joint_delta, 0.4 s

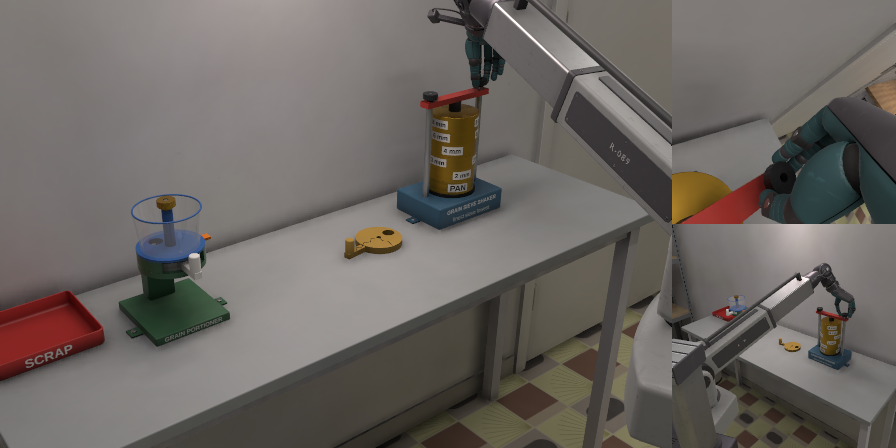R joints 32 110 213 -29 -85 44, 627 -456 286, -4 -1 -100, 16 -99 1, 25, tips 16 29 123, 21 69 124, 4 70 126, -13 73 120, -26 72 107. Torso joints 503. Camera -3 1144 765, 47 -77 -44, -85 -52 0

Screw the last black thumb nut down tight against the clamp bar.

R577509473802618004516t499492499i500508499m500506497r500509500l499507499
